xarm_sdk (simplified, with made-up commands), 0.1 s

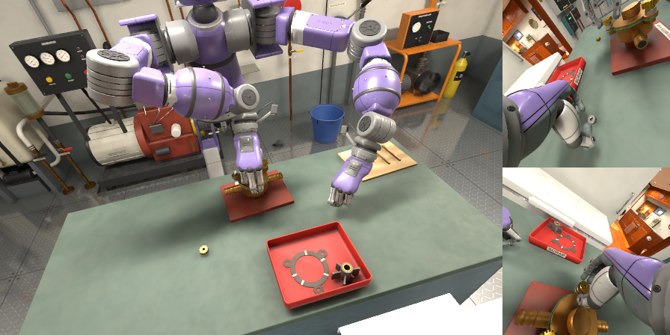R 463 5 113, 0 0 -100, 96 -27 0, 29, tips 14 25 124, 24 69 126, 6 69 126, -10 40 66. L 537 225 22, 0 0 -100, -49 87 0, 15, tips 17 -25 107, 17 -68 107, 7 -43 75, -10 -40 66. Base. Camera 952 -94 607, -74 14 -66, 28 95 -12
right.set_servo_cartesian([463.3, 5.3, 112.6, 179.8, 0.1, 74.3])
right.set_gripper_position(259)
right.move_thumb(14.5, 24.7, 124.1)
right.move_index(23.8, 68.8, 125.5)
right.move_middle(6.4, 69.1, 125.5)
right.move_ring(-10.1, 40.2, 65.8)
left.set_servo_cartesian([536.9, 225.3, 21.5, -180.0, -0.1, -150.4])
left.set_gripper_position(136)
left.move_thumb(17.0, -25.3, 106.6)
left.move_index(17.1, -68.2, 107.4)
left.move_middle(6.6, -43.1, 74.5)
left.move_ring(-9.9, -40.3, 66.2)
base.move(0.0, 0.0, 0.0)

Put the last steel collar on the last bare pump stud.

right.set_servo_cartesian([463.7, 5.4, 112.8, 180.0, 0.0, 102.0])
right.set_gripper_position(260)
right.move_thumb(14.2, 24.2, 124.1)
right.move_index(23.8, 68.9, 125.5)
right.move_middle(6.4, 69.6, 125.6)
right.move_ring(-10.1, 40.2, 65.9)
left.set_servo_cartesian([536.9, 225.5, 21.7, -180.0, -0.1, -150.4])
left.set_gripper_position(141)
left.move_thumb(17.0, -24.5, 106.4)
left.move_index(16.7, -68.2, 107.3)
left.move_middle(6.6, -43.1, 74.6)
left.move_ring(-9.9, -40.2, 66.3)
base.move(-0.1, 0.1, 0.0)
